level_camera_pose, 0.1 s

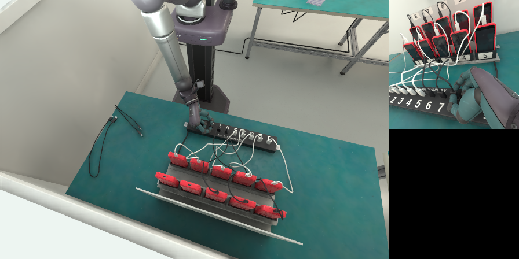R 39 710 365, 74 61 -28, -37 1 -93, 0, tips 18 36 106, 19 54 108, 6 45 63, -10 43 56, -22 42 50. Base. Camera 754, -5 89 45, 100 6 0
R510677341574561472463501407000t500500500i500500500m500500500r500500500l500500500 B500500500

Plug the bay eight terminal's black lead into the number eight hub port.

R510679342573564478470502405000t502520487i504482487l500500501
